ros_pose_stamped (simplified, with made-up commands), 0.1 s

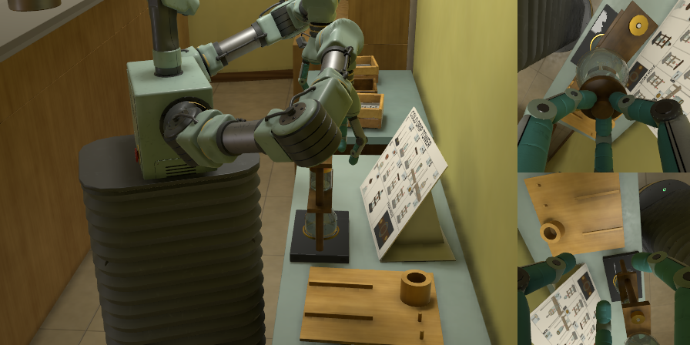R 335 -308 368, 0 0 -100, -48 88 0, 66, tips 0 -41 146, 35 20 147, -36 20 147. L 388 -48 407, 0 0 -100, 69 72 0, 16, tips 0 15 146, 15 -8 146, -14 -8 146. Base. Camera -118 -1537 933, 20 88 -42, 97 -24 -4
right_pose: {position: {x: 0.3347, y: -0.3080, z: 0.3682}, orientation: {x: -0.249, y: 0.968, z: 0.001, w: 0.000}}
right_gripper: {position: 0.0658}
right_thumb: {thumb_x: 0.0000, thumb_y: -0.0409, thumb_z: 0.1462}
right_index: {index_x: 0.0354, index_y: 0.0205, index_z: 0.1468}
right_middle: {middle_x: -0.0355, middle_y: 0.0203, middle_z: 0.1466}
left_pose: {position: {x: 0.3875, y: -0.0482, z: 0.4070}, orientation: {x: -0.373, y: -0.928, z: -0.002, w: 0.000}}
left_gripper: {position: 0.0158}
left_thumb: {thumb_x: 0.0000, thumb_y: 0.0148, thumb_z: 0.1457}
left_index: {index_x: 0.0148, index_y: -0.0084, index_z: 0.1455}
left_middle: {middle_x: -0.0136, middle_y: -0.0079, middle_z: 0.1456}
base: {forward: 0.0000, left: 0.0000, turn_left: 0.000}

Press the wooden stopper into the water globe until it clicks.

right_pose: {position: {x: 0.3345, y: -0.3075, z: 0.3684}, orientation: {x: -0.249, y: 0.968, z: 0.001, w: 0.000}}
right_thumb: {thumb_x: 0.0000, thumb_y: -0.0411, thumb_z: 0.1463}
right_index: {index_x: 0.0361, index_y: 0.0211, index_z: 0.1468}
right_middle: {middle_x: -0.0358, middle_y: 0.0204, middle_z: 0.1466}
left_pose: {position: {x: 0.3868, y: -0.0491, z: 0.4047}, orientation: {x: -0.373, y: -0.928, z: 0.000, w: 0.000}}
left_gripper: {position: 0.0012}
left_thumb: {thumb_x: 0.0000, thumb_y: 0.0011, thumb_z: 0.1387}
left_index: {index_x: -0.0037, index_y: 0.0018, index_z: 0.1342}
left_middle: {middle_x: 0.0044, middle_y: 0.0023, middle_z: 0.1347}
base: {forward: -0.0001, left: -0.0001, turn_left: 0.000}
